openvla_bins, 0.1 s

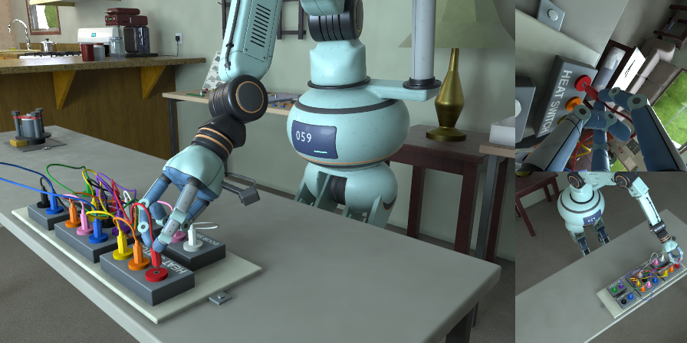R -141 98 634, -44 83 -35, -53 -55 -64, 14, tips 0 28 102, 9 -1 143, -8 2 142. Base. Camera 1068, -1 -96 -28

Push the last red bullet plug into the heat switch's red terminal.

128 130 129 126 128 128 29 128 128 128 128 128 128 128 128 128 128 128 128
